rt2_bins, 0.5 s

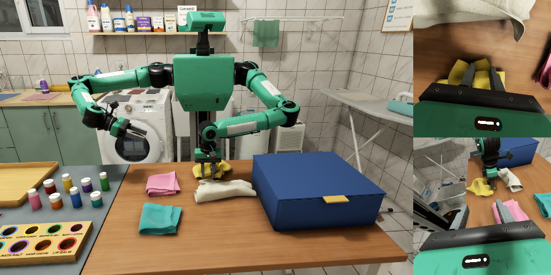R 486 -282 1000, 0 91 -42, 100 0 0, 61. L 538 -7 826, -1 0 -100, -3 -100 0, 32. Base. Camera 1455 -65 1391, -92 5 -39, 6 100 0

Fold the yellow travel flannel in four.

0 128 128 128 128 128 128 114 126 129 120 128 128 128 181 128 128 128
